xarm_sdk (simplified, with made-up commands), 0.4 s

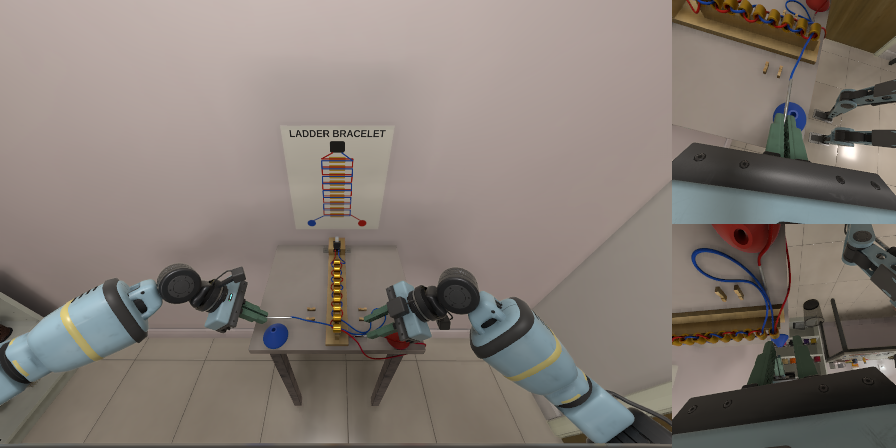R 381 -82 107, 0 70 -71, -99 -10 -10, 25. L 420 189 75, 6 -62 -78, -100 -6 -3, 3. Base. Head 0 40. Camera 137 0 621, 77 0 -64, 0 -100 0
right.set_servo_cartesian([380.9, -82.4, 106.7, -171.9, 44.1, -78.5])
right.set_gripper_position(197)
left.set_servo_cartesian([420.0, 188.6, 75.4, -178.1, -38.3, -87.5])
left.set_gripper_position(27)
base.move(0.0, 0.0, 0.0)
head.move(0.0, 40.1)

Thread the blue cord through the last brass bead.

right.set_servo_cartesian([377.5, -87.4, 110.0, -170.9, 44.0, -76.9])
left.set_servo_cartesian([439.3, 301.4, 99.0, -175.0, -30.2, -84.0])
left.set_gripper_position(3)
